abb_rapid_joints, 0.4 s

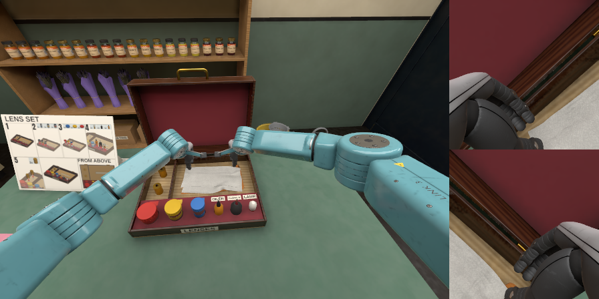R joints 81 16 -99 66 -133 54 -111, 628 -88 76, 0 0 -100, 100 0 0, 21, tips 15 29 125, 21 65 125, 4 65 125. L joints 60 12 -59 66 24 -67 47, 629 94 76, 0 0 -100, -100 1 0, 21, tips 15 -29 124, 21 -65 125, 4 -65 125. Torso joints 371. Base. Head -5 42. Camera 131 -7 594, 74 -6 -67, -9 -100 0
T_ROB_R: MoveAbsJ [81.0,15.7,-99.3,65.6,-133.1,53.9,-110.8], vmax, fine, tool0;
T_ROB_R: g_MoveTo 21.0;
T_ROB_R: Set_thumb [15.0,28.8,124.5];
T_ROB_R: Set_index [21.2,65.0,125.1];
T_ROB_R: Set_middle [3.8,64.8,125.3];
T_ROB_L: MoveAbsJ [59.7,12.4,-58.6,65.9,24.0,-66.8,46.6], vmax, fine, tool0;
T_ROB_L: g_MoveTo 21.1;
T_ROB_L: Set_thumb [14.7,-28.9,124.3];
T_ROB_L: Set_index [21.4,-64.9,125.3];
T_ROB_L: Set_middle [4.3,-65.2,125.0];
Set_torso [371.1];
Set_base [0.0,0.0,0.0];
Set_head [-4.9,42.0];

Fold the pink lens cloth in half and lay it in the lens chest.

T_ROB_R: MoveAbsJ [83.6,20.0,-99.1,75.4,-133.6,58.6,-107.6], vmax, fine, tool0;
T_ROB_R: g_MoveTo 46.4;
T_ROB_R: Set_thumb [15.0,15.8,124.5];
T_ROB_R: Set_index [21.2,77.0,125.1];
T_ROB_R: Set_middle [3.8,77.8,125.3];
T_ROB_L: MoveAbsJ [59.4,16.3,-58.6,75.9,24.8,-73.0,49.0], vmax, fine, tool0;
T_ROB_L: g_MoveTo 46.0;
T_ROB_L: Set_thumb [14.7,-15.9,124.3];
T_ROB_L: Set_index [21.4,-76.9,125.2];
T_ROB_L: Set_middle [4.3,-77.2,125.0];
Set_torso [372.1];
Set_head [-4.8,42.0];
